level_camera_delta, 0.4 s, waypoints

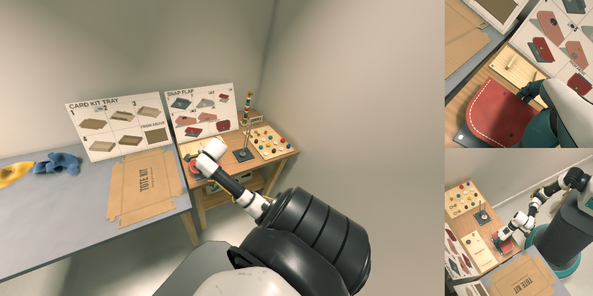R -69 583 475, 0 100 2, -39 -2 92, 85, tips 15 -4 124, 24 96 125, 7 97 126, -10 43 56, -22 42 51. Base. Head -47 43. Camera 1434, 2 71 71, 100 -3 0

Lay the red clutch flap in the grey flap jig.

R498510500500501501485t501520502i500490501m500491500r500500500l500500500 B500500500
